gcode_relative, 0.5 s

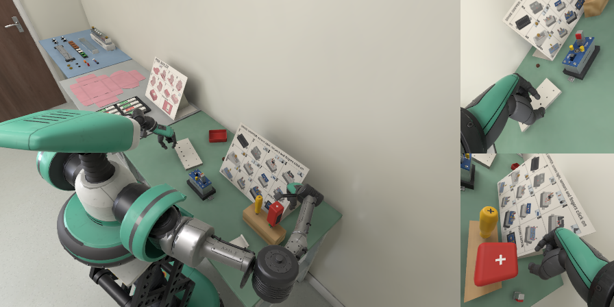R 468 -407 164, 0 1 -100, 79 61 1, 16, tips 15 25 124, 15 69 125, 7 43 74, -10 40 66, -22 39 60. L 436 248 158, 1 1 -100, -73 69 0, 9, tips 14 -29 124, 15 -64 125, 6 -44 74, -10 -40 66, -22 -39 60. Base. Camera -163 -560 1036, 58 42 -70, 57 -82 -1

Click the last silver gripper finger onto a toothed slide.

T1 G91 G1 X-22.3 Y-74.1 Z-64.7 A-0.4 B-0.2 C10.7 S16.6
T2 G91 G1 X0.0 Y0.0 Z0.0 A0.0 B0.0 C0.0 S9.2
